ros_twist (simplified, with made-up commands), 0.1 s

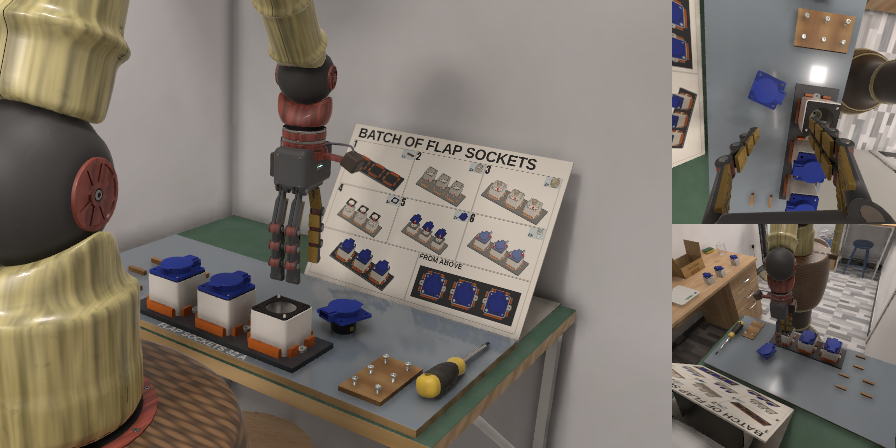R 599 165 125, 0 0 -100, -98 -17 0, 80. Camera -309 -507 559, 79 53 -31, 57 -82 5

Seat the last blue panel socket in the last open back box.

twist: {linear: {x: 0.033, y: -0.035, z: -0.016}, angular: {x: 0.01, y: 0.00, z: 0.76}}
gripper: {position: 0.080}
